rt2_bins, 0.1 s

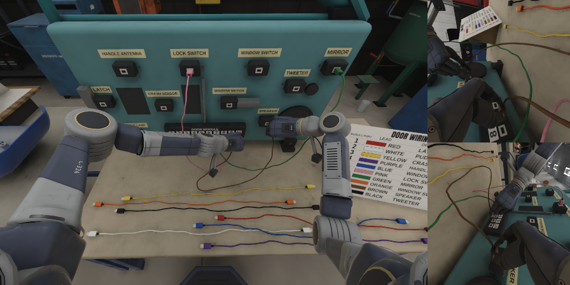R 621 -240 208, 71 1 -71, -1 100 0, 4, tips 17 32 124, 17 59 126, 7 45 63, -11 43 56, -22 42 51. L 618 -82 131, 71 1 -70, -1 100 1, 4, tips 15 -32 124, 16 -59 126, 6 -45 63, -10 -42 56, -22 -41 51. Base. Head 0 48. Camera 113 -1 711, 67 0 -75, 0 -100 0

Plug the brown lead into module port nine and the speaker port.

0 131 129 129 123 126 132 255 128 128 128 128 128 128 128 128 128 128 128 128 128 128 128 131 128 127 128 128 124 255 128 128 128 128 128 128 128 128 128 128 128 128 128 128 128 128 128 128 128 128
